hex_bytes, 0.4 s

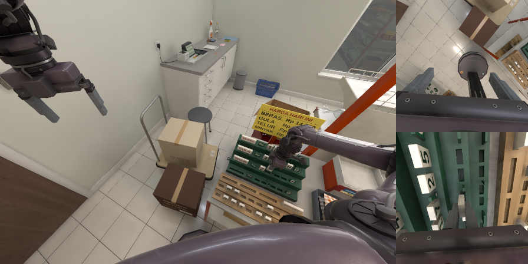R 420 695 356, 0 100 0, -46 0 -89, 11. L -322 232 274, 0 100 0, 97 0 24, 110. Base. Head -14 48. Camera 827, 0 75 67, 100 0 0

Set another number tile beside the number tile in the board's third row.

80681289E800800800FFF7F27FE7FB800800800000800800800800800
